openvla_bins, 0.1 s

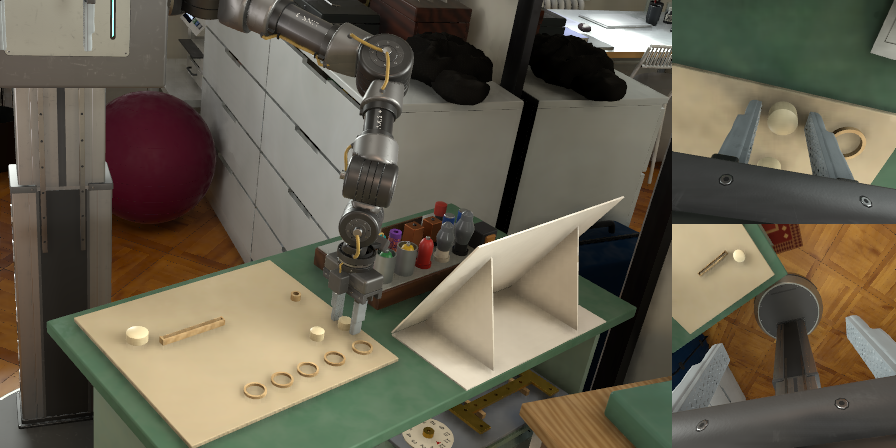R -433 -273 1321, -12 88 46, -93 6 -36, 110. L 18 178 1635, -12 88 46, 64 42 -64, 42. Base. Camera 925, 12 -88 -46

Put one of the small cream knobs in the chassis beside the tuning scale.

128 128 128 128 128 128 255 128 128 128 128 128 128 4 128 128 128
